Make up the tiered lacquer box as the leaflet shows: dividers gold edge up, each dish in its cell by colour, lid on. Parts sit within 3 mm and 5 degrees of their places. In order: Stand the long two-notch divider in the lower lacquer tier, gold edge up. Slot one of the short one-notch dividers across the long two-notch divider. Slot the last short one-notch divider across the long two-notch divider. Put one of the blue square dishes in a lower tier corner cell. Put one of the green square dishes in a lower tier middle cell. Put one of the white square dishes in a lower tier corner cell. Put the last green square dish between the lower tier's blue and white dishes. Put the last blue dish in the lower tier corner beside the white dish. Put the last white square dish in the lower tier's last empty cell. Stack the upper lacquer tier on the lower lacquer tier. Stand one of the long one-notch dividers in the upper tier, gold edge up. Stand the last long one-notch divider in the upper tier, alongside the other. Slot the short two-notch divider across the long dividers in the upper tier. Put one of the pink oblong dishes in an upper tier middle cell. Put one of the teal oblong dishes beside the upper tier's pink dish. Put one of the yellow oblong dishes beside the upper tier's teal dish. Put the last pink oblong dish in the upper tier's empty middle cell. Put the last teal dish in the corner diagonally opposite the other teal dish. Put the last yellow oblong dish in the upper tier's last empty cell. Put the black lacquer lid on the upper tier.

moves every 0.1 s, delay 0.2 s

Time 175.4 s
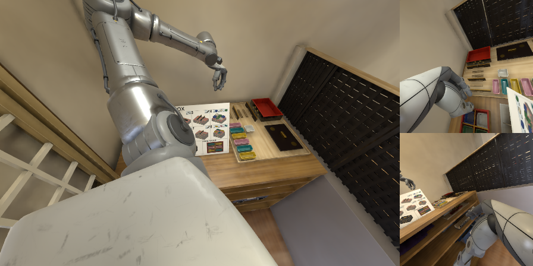C549 R536660201464552577586486550104t509490633i525612635m506613635r489613631e454607144 L529597416495599487430488430014t516464635i526435635m507434635r489457571e440514365 E564548

L547499475503485498500
L550499479503485498500
L551500483503486499500e539536525
L552501487503486499500e548536523
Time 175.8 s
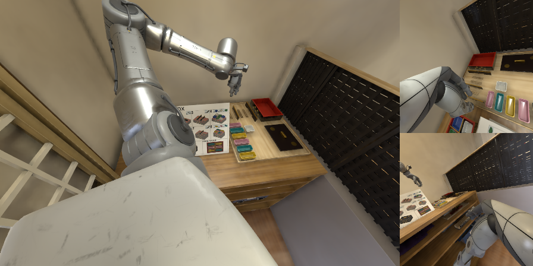C549 R536659201464552577586486550104t509490633i525612635m506613635r489613631e454607144 L549597405501600491447493416014t516464635i526435635m507434635r489457571e449525373 E564548

L552505489504486500500
L550513490504486500500
L544523492504486500500
L536534493504486500500
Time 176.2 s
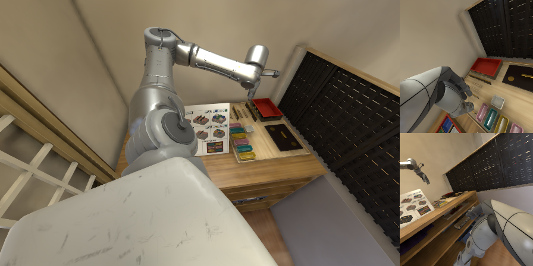C549 R536660201464552577586486550104t509490633i525612635m506613635r489613631e453607144 L569599400502600496464497407014t516464635i526435635m507434635r489457571e465538380 E564548

L525543495504487500500
L515550496503487501500e534535496
L507553497503487501500e525532495
L502553498504488500500
